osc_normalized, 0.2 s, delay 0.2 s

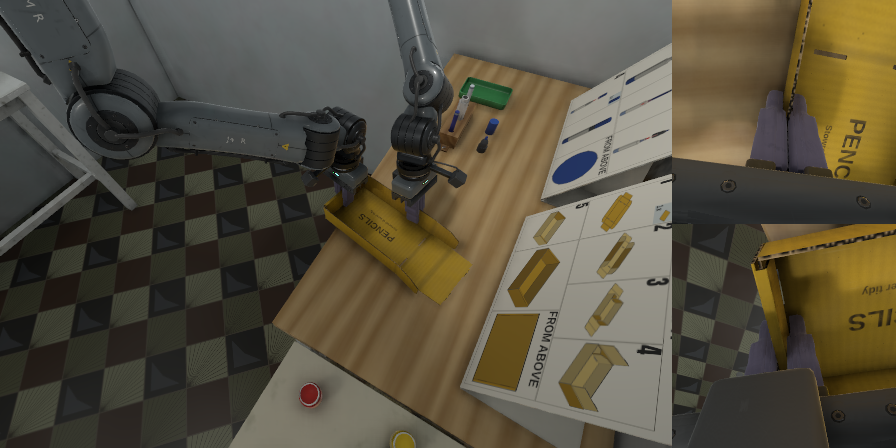R 289 -39 820, 0 0 -100, 97 -23 0, 11. L 456 -10 828, 22 -9 -97, -23 -97 4, 5. Base. Camera 530 -448 1445, -30 45 -84, 86 50 -4

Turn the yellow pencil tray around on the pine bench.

[0.000, 0.000, 0.000, 0.000, 0.000, 0.000, 0.80, 0.000, 0.000, 0.000, 0.000, 0.000, 0.000, 0.57, 0.000, 0.000, 0.000]
